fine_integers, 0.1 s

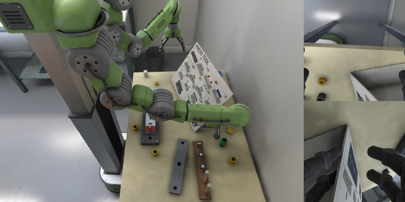R 460 -80 80, -44 39 -81, -90 -18 40, 35, tips 18 -26 146, 18 25 146, -18 25 146, -18 -26 147. L 316 428 161, 0 0 -100, 100 8 0, 126, tips 18 74 147, 18 -74 147, -18 -74 147, -18 74 147. Base. Camera 298 -644 927, -8 63 -77, 100 7 -5
45966,-8022,7951,22009,-20030,-9709,3474,1823,-2550,14615,1842,2523,14639,-1842,2499,14634,-1842,-2567,14675,31585,42792,16126,21284,23055,-37,12610,1842,7400,14658,1842,-7407,14654,-1842,-7406,14654,-1842,7407,14654,0,0,0

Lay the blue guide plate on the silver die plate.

43704,-8094,7969,21642,-20591,-9753,3449,1823,-2558,14613,1842,2533,14633,-1842,2508,14628,-1842,-2499,14601,31531,42807,16142,21280,23054,-29,12610,1842,7401,14657,1842,-7408,14653,-1842,-7408,14653,-1842,7409,14653,3,6,-1
